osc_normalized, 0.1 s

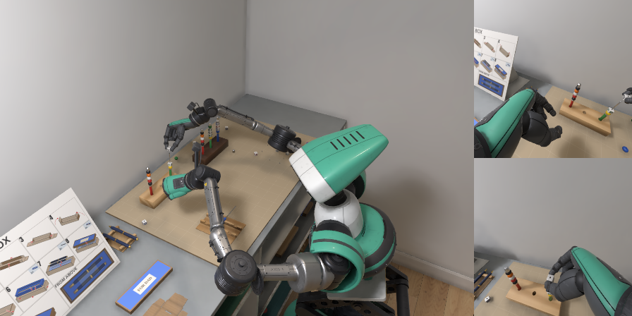R 748 -172 186, 18 62 -77, 96 -28 0, 3, tips 16 34 124, 16 60 126, 7 44 67, -10 41 60, -21 40 54. L 652 21 163, 28 -59 -76, -89 -46 3, 12, tips 15 -28 125, 15 -65 126, 6 -44 74, -10 -40 66, -22 -39 59. Base. Camera 158 1044 1092, 21 -78 -58, -97 -26 1

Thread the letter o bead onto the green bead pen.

[0.004, 0.007, -0.028, 0.001, 0.000, -0.007, 1.00, 0.000, 0.000, 0.000, 0.000, 0.000, 0.000, 0.000, 0.000, 0.000, 0.000, 0.000, 0.000, 0.000, 0.000, 0.000, 0.000, 0.000, 0.000, 0.000, 0.000, 0.000, 0.76, 0.000, 0.000, 0.000, 0.000, 0.000, 0.000, 0.000, 0.000, 0.000, 0.000, 0.000, 0.000, 0.000, 0.000, 0.000, 0.000, 0.000, 0.000]
